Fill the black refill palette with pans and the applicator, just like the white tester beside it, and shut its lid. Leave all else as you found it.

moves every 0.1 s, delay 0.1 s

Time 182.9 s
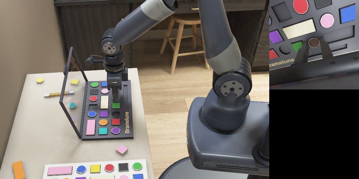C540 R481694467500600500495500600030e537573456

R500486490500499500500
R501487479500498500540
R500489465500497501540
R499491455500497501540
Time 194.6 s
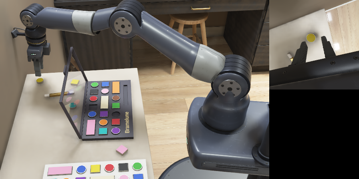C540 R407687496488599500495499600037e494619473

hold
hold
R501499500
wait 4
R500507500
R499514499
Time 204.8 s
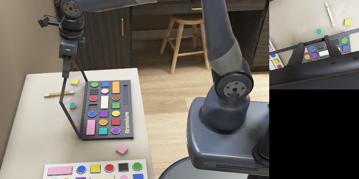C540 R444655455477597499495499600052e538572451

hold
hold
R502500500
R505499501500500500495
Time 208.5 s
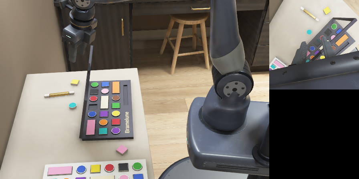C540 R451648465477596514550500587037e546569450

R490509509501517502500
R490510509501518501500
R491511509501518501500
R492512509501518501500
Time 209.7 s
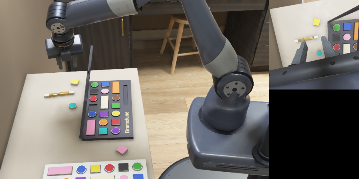C540 R440667477492594533598500522037e523580452

R499526514502518501500
R500528514501517501500
R500528513501516500500
R501525513501514500500
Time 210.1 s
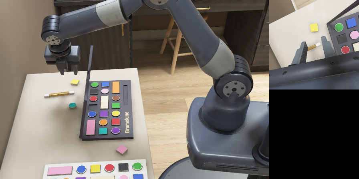C540 R439678483501593536600500495037e514587454

R501519510501510500500
R501513506501506500500
R502507503501503500500
hold
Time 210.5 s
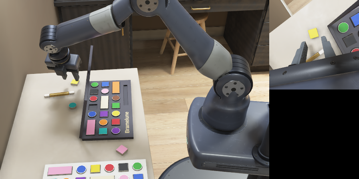C540 R439687487508593537598500479037e509593456

hold
hold
R501507502499498500500
R502514505499497500500
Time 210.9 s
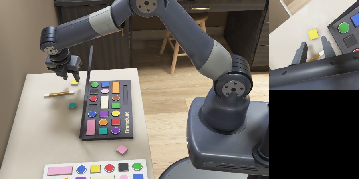C540 R439688487508593537598500479037e508593457

R502515507500497500500
R502513506
R502509504
R502505503
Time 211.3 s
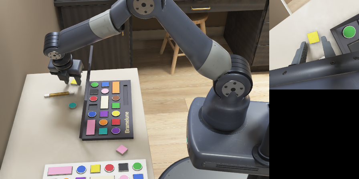C540 R440695490507593537598500482037e507595458

R501502501
hold
hold
R501499500500500500486
hold
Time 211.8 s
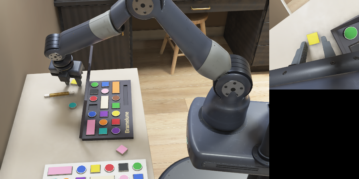C540 R440696490507593537598500482037e506596458

hold
hold
R501498500
R500493498
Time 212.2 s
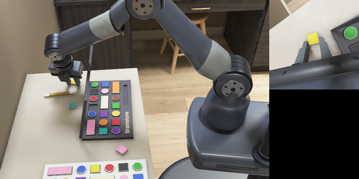C540 R440696490507593537598500482026e506596458

R500486495500499500495
R499478493500498500500
R499470491500496500500
R501461487500492500500
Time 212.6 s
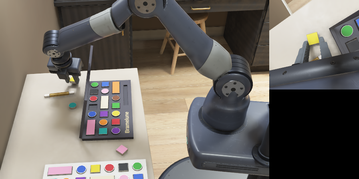C540 R439690488506593537599500484026e508593457

R503453483500488500500
R506449483500485500500
R509452484500483500500
R513457485500482500500
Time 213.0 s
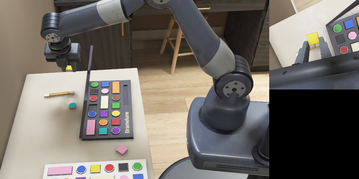C540 R440671481500593538600500501026e518584453

R516463486500482500500
R519468487500482500500
R521473489500482500500
R523478490500482500500
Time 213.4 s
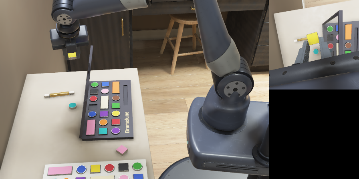C540 R447654475489592536596500529026e534574450

R523483491500482500500
R525486491500482500500
R525490491500482500500
R525495491500482500500
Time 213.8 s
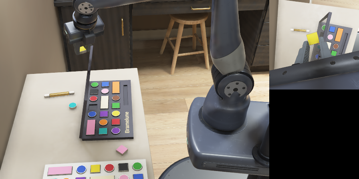C540 R457646471479592532584500554026e550568449

R525499492500482499500
R524503493500482499500
R522507493499482500500
R519512493499482500500
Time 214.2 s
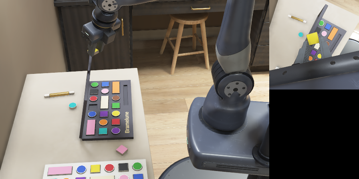C540 R468645467471592526566500575026e565566449

R517516493500482500500
R514522493500481500500
R510527493500481500500
R504533493500482499500
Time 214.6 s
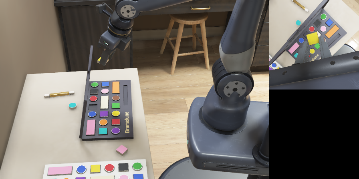C540 R475653464465592516542500591026e573565448

R499539492500482499500
R493546492500482500500
R489549492500484500500
R487545493500486500500
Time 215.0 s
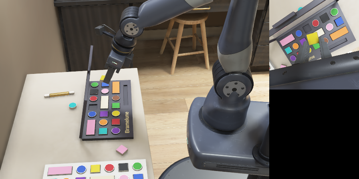C540 R475670460463593506516499599026e564566449

R487539494500488500500
R491528495500492500500
R494519497500494501500
R498509498
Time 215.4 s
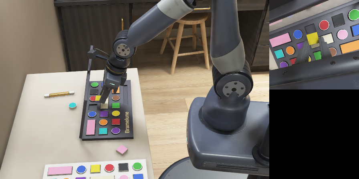C540 R469687457463593500498499600026e547569451

hold
hold
R500499501
R499500501
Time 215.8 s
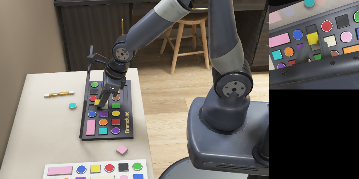C540 R469690457462592499495499600026e544570451

R493501500
R488502499
R489504500
R492504500499500500500
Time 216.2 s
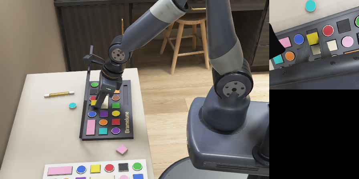C540 R465691456462592499495499600026e542571452

R496504500
R499505500
R500504500
R501503500500500500510
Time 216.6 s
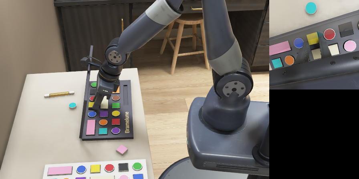C540 R463693456462592498495500600026e538572452

R501502501500500500504
hold
hold
R501499500
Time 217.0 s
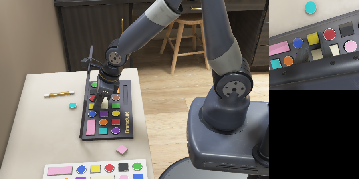C540 R463694456462592498495500600030e537573452

R501494500
R501487500
R504483502
R509479504500499500500
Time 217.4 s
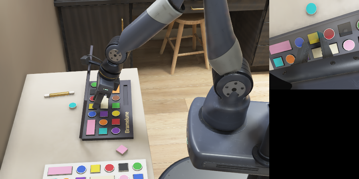C540 R464690456462592498495500600030e540572452

R515469507
R517458509500499500500
R515450511500499499500
R509448511500498498500
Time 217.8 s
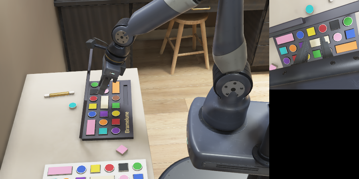C540 R470675460462592498494500600030e554567451

R502448511501498496500
R495449512501498495500
R485455514500498494500
R475464516500498493500
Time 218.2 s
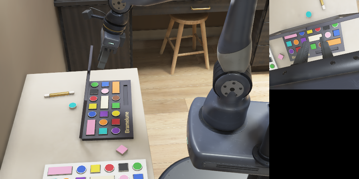C540 R470652465467594498491499600030e566566450

R465485516501497491500
R459508516501497491500
R459527513501497491500
R463535509501498492500
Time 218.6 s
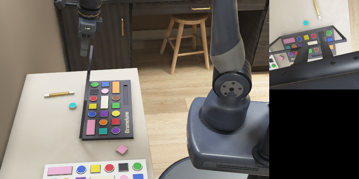C540 R454649471480598497487500599030e549569454

R467539506501498494500
R469542505501498494500
R471544504502498494500
R474543503502498494500
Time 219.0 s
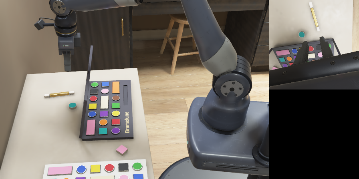C540 R439667474492600499483500599030e525580458

R479540503501498496500
R484535503500498497500
R489527503500499498500
R493518502501499499500
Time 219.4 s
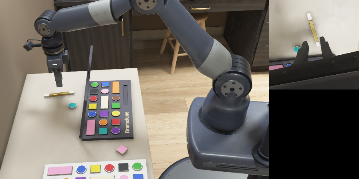C540 R430684475499600500481500598030e509593461

R497508501
hold
hold
hold
hold
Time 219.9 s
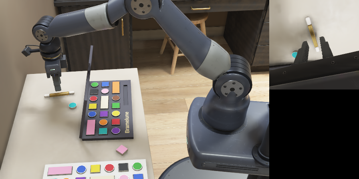C540 R429688475500600501480499598030e506597461

hold
R502499500
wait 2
R501499500
hold
R501503500500501500490
R500511499
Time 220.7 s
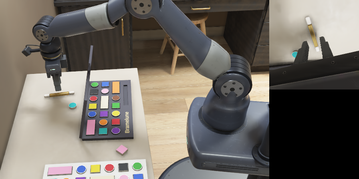C540 R429687475499600501480499598030e506596461

R500516499
R500516500
R501513500
R501508500
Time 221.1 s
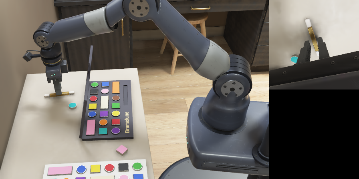C540 R428694475500600501481499598020e504599461

R501503500
hold
hold
R501499500500501500488
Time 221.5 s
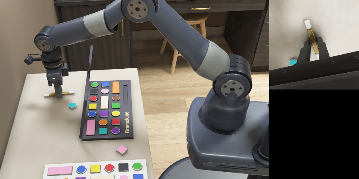C540 R428696475500600501481499598020e503600461

hold
hold
hold
R501498500
R501493500
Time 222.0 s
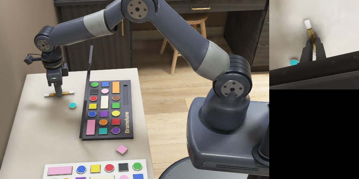C540 R428696475500600501482499598010e503600461

R501486501
R501477500500498500500
R503468500500495500500
R506458499500491500500
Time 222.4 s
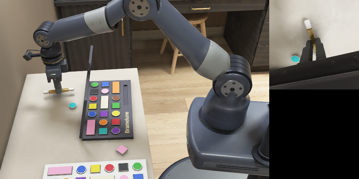C540 R429690475500600501481499598010e505598461

R509450499500488500500
R513448499500486500500
R517449500500485500500
R522451500500484499500
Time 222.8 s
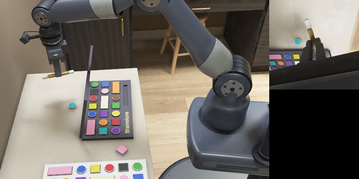C540 R432670474499600501464499593010e513589460

R526455499500483499500
R530461499499482500500
R534468499499482500500
R537475500500482500500
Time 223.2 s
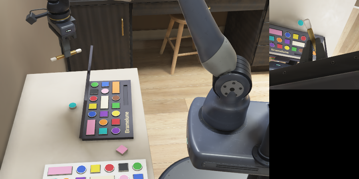C540 R443651474499600500441499581010e525580458

R539482500500482500500
R541491499499482500500
R541499499499482500500
R541507499500482500500
